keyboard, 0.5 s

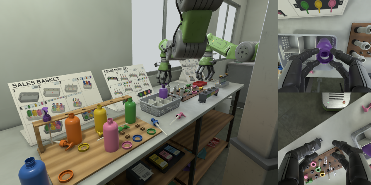R 456 237 1038, 0 100 0, -97 0 -23, 41, tips 18 -29 147, 18 28 147, -18 28 147, -18 -28 147. L 180 273 1060, 1 100 0, 72 0 69, 28, tips 19 22 146, 18 -22 146, -18 -21 146, -18 22 146. Base. Camera 1276, 0 31 95, 100 0 0

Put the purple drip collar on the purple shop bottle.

L> a1 f9 s1 x15
